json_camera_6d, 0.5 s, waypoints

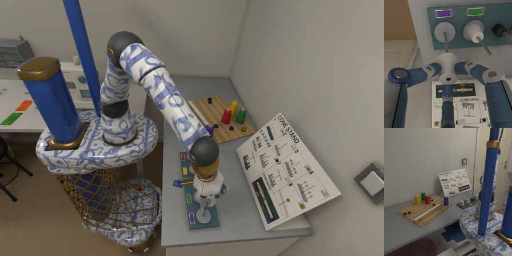R 61 228 630, 13 69 72, 41 -70 59, 24, tips 0 -20 146, 17 9 146, -18 10 145. Base. Camera 1603, 9 -75 -66
{"arm": {"position": [0.061, 0.228, 0.630], "rotation": [-0.904, -0.215, 0.369, 0.407, -0.696, 0.592], "gripper": 0.024, "thumb": [0.000, -0.020, 0.146], "index": [0.017, 0.009, 0.146], "middle": [-0.018, 0.010, 0.145]}, "base": [0.000, 0.000, 0.000]}

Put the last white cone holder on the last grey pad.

{"arm": {"position": [0.057, 0.234, 0.636], "rotation": [-0.906, -0.233, 0.354, 0.411, -0.687, 0.599], "gripper": 0.009, "thumb": [0.000, -0.011, 0.142], "index": [0.005, 0.004, 0.141], "middle": [-0.007, 0.003, 0.140]}, "base": [0.000, 0.000, 0.000]}
